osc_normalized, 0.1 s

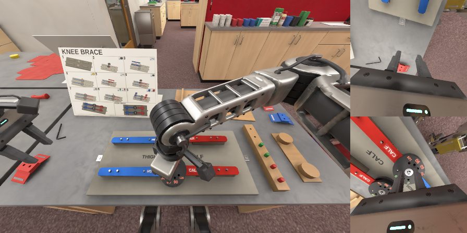R 246 7 68, 0 0 -100, -89 45 0, 26. L 260 350 151, 0 0 -100, -100 -1 0, 40. Base. Head 0 47. Camera 120 0 427, 68 0 -73, 0 -100 0

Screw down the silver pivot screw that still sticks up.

[0.000, 0.000, 0.000, 0.000, 0.003, 0.092, 1.00, 0.000, 0.000, 0.000, 0.000, 0.000, 0.000, 0.27, 0.000, 0.000, 0.000, 0.000, 0.000]
